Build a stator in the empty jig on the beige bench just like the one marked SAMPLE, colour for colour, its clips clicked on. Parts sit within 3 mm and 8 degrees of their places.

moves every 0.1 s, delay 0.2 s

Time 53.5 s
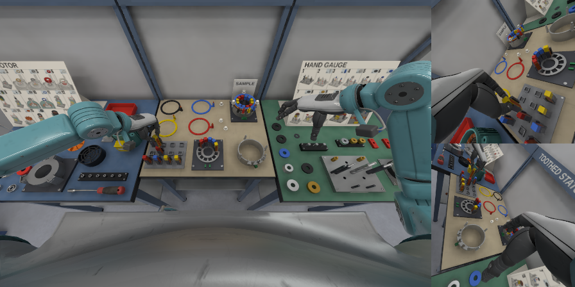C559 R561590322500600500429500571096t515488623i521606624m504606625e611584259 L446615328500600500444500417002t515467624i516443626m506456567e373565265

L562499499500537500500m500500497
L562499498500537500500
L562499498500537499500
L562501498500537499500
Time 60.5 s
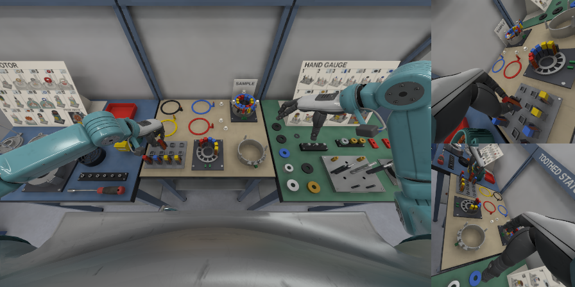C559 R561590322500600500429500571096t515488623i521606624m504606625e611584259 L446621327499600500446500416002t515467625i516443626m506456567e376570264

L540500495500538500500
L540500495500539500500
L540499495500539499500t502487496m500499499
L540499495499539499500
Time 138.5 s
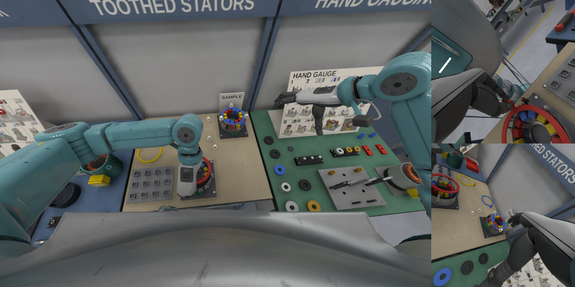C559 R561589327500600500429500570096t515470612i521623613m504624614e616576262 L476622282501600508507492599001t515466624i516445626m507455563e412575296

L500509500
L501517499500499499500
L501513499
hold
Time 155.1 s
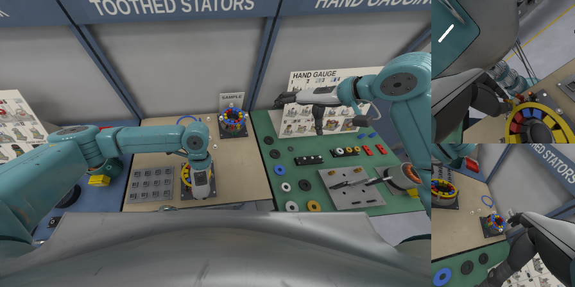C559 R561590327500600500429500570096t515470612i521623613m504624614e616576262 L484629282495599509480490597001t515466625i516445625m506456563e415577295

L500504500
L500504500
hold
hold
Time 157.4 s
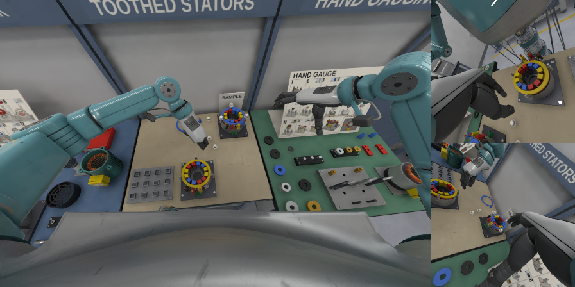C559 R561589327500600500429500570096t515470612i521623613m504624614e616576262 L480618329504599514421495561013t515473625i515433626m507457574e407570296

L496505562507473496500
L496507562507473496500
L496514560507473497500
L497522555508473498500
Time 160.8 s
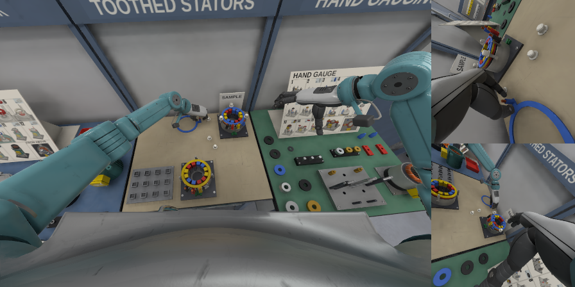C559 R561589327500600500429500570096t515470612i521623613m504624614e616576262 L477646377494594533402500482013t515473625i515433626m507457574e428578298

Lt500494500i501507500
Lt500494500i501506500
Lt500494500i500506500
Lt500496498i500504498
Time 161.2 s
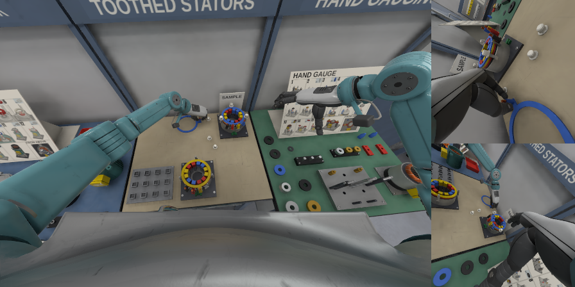C559 R561589327500600500429500570096t515470612i521623613m504624614e616576262 L477646377494594533402500482002t515466625i516441626m506457574e428578298

Lt501491496i501509496m500500498
Lt502486494i503514494m500500497
Li503514495
L500499500m500500497
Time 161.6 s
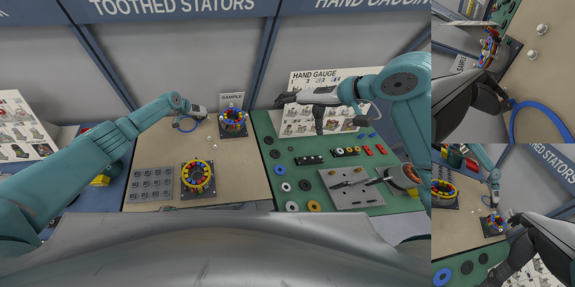C559 R561589327500600500429500570096t515470612i521623613m504624614e616576262 L476646377494594533402500482000t515465624i516443625m507456573e428578298

L500497500m500500497
L500494500i501514495m500500497
L500491500m500500497
L500488500e490493502
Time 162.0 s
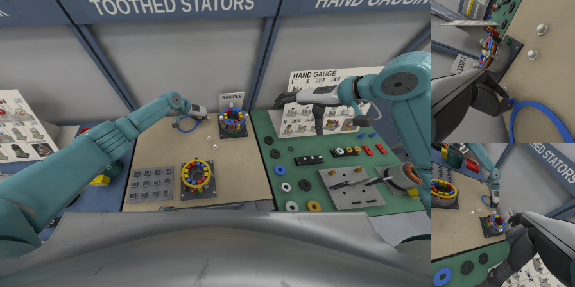C559 R561589327500600500429500570096t515470612i521623613m504624614e616576262 L477646377494594533402500482000t515464624i517443626m507456569e427578298

L500483500m500500497e489492502
L500479500e488492502
L500475500
L500480499m500499497
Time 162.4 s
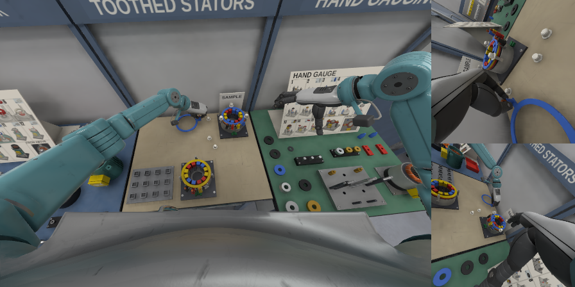C559 R561589327500600500429500570096t515470612i521623613m504624614e616576262 L477640377494594534402500482000t516465624i516443625m507456566e422575299

L500490500
hold
hold
hold
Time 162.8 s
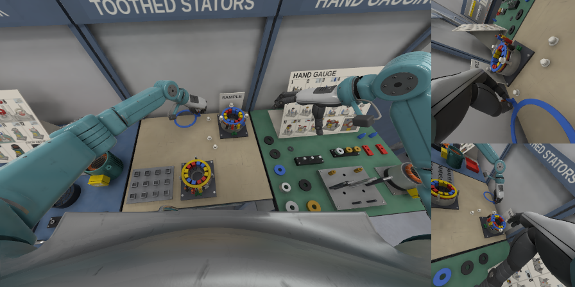C559 R561589327500600500429500570096t515470612i521623613m504624614e616576262 L476633377494594534402500482000t516465624i516443625m507455563e420573299

hold
L502481482500509501500
L505466462500519501500
L505471446500523501500
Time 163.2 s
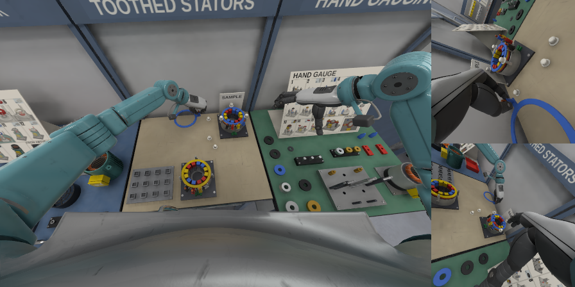C559 R561589327500600500429500570096t515470612i521623613m504624614e616576262 L477632376494594533401500483000t516465624i516443625m507455563e417573299

L507487437499524501500
L508495432499524501500e472501484
L509496431499524501500e475500485
L508496432499524501500e480500487
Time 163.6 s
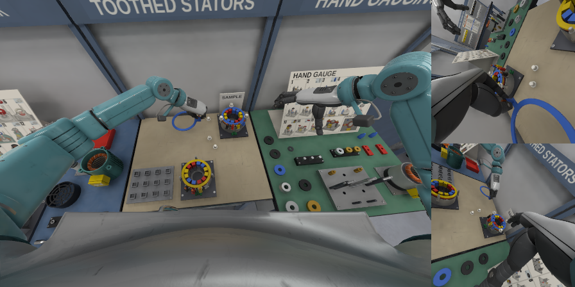C559 R561589327500600500429500570096t515470612i521623613m504624614e616576262 L480622353504594534401498516000t516465624i516443625m507455563e403572293

L508497432499524501500e485501488
L509497432499524501500e488502489
L509496432499523501500e492502492
L509496431500523501500
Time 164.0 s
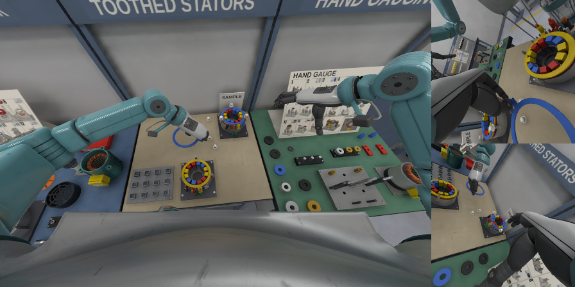C559 R561589327500600500429500570096t515470612i521623613m504624614e616576261 L484621325514594532412497548000t516465624i516443625m507455563e396573288

L509497433500523501500t500486496
L508502440499522501500
L506507450499518500500
L504506470500511500500
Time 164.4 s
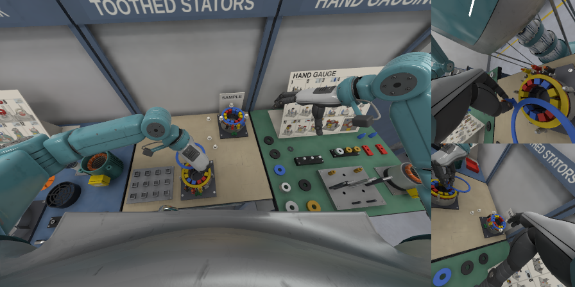C559 R561590327500600500429500570096t515470612i521623613m504624614e616576262 L488620296522594526433495574000t516465624i516443625m507455563e396575286

L501502489
hold
L500500500499500500500
hold
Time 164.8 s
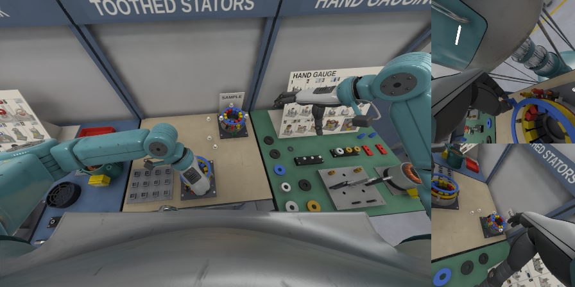C559 R561590327500600500429500570096t515470612i521623613m504624614e616576262 L489622286525594523443495582000t516465625i516443625m507455563e397577285

hold
hold
L500507500502501501500
L500514500503502502500
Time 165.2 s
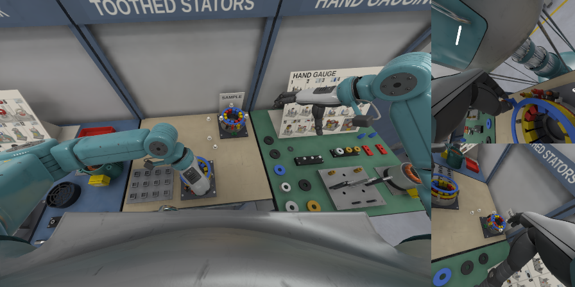C559 R561590327500600500429500570096t515470612i521623613m504624614e616576262 L489622286525594522443496582000t516465625i516443625m507455563e397577285

L500513499
L500508499501500501500
hold
hold
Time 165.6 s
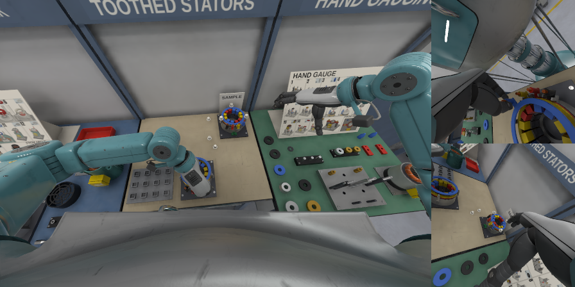C559 R561590327500600500429500570096t515470612i521623613m504624614e616576262 L489626285524594524445493583000t516465625i516443625m507455563e398578284

hold
L500501501
L500503501
L500505500
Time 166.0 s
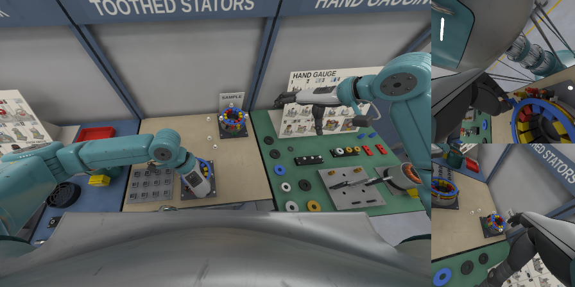C559 R561590327500600500429500570096t515470612i521623613m504624614e616576262 L489627286524594525444492583000t516465625i516443625m507455563e398578284

L500506500
L500505500
L500502500
hold
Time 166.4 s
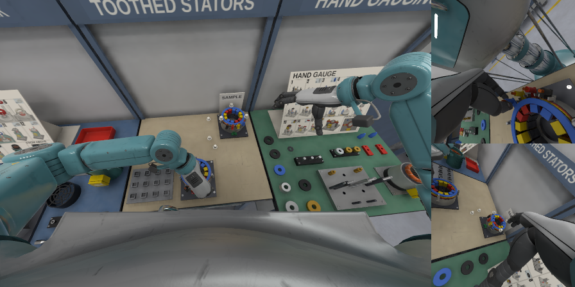C559 R561590327500600500429500570096t515470612i521623613m504624614e616576262 L489629286524594525444492583000t516465625i516443625m507455563e398579284

Lt499486495
hold
Lt499493498i501507498
L500501500t501500500i500501500
Lt501501500i500499500
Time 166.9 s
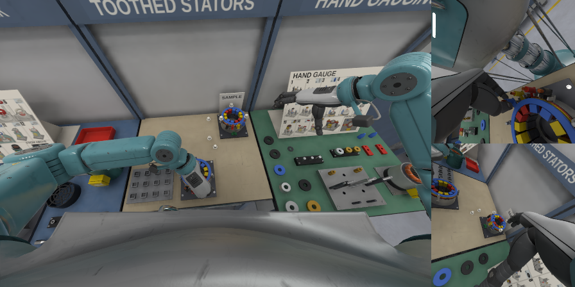C559 R561590327500600500429500570096t515470612i521623613m504624614e616576262 L489629286524594525444492583000t515464625i516443626m507455563e398579284

Lt500502500i500499500
L500498500t500502500i500498500
L500494500t500503500i500497500
L500485505500499500500t500507499i499491499m500501504
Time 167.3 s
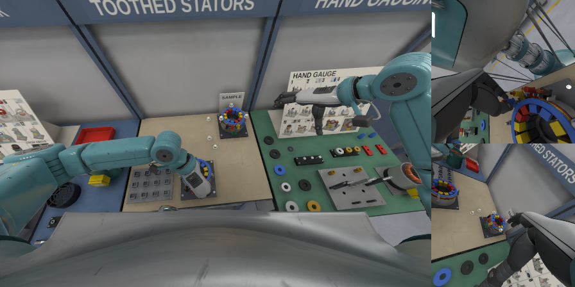C559 R561590327500600500429500570096t515470612i521623613m504624614e616576262 L489629286524594525444492583003t516467625i516441626m507455563e398579284

L502473512499497501500
L504473526497494503500t500505500m500501508
L507487543494489505500
L509500555492486505500
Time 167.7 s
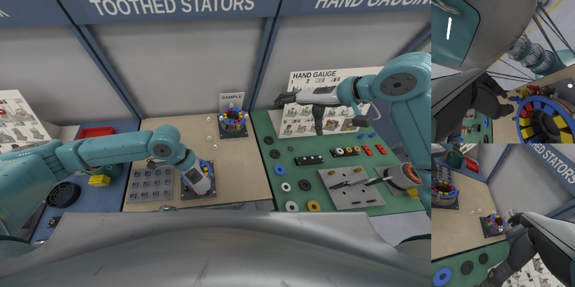C559 R561590327500600500429500570096t515470612i521623613m504624614e616576262 L490621289522594525442492581013t515473624i515434625m507456566e399575288

L510504559492485505500m500500502
L509506559493485505500m499500502
L508509558493485505500
L508517555492485504500m500500502e533496515
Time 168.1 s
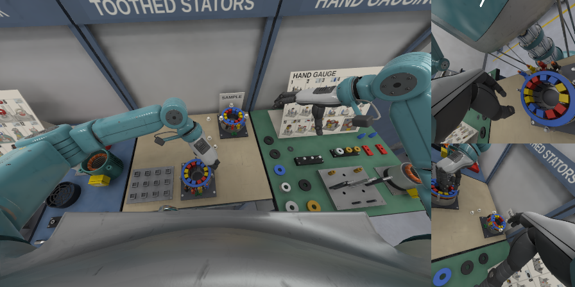C559 R561590327500600500429500570096t515470612i521623613m504624614e616576262 L493621312510598517427496569015t515475625i515432625m507457571e410573296

L508527551492484503500e537499512
L506538540493485503500
L503546525494487503500
L501541511496491502500
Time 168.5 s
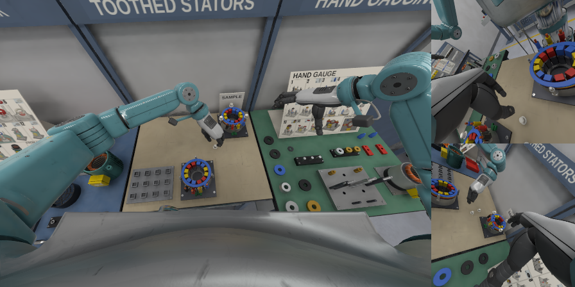C559 R561590327500600500429500570096t515470612i521623613m504624614e616576262 L496629334503600505414500551015t515475625i515432625m507457573e426573301

L500522503
hold
hold
hold
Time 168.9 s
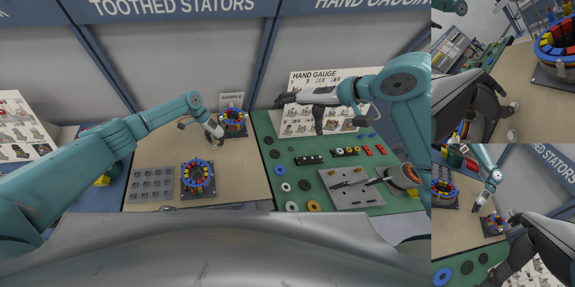C559 R561590327500600500429500570096t515470612i521623613m504624614e616576262 L497642338500600499409500542015t515475625i515432625m507457574e432576300

hold
hold
L500501500
hold
hold
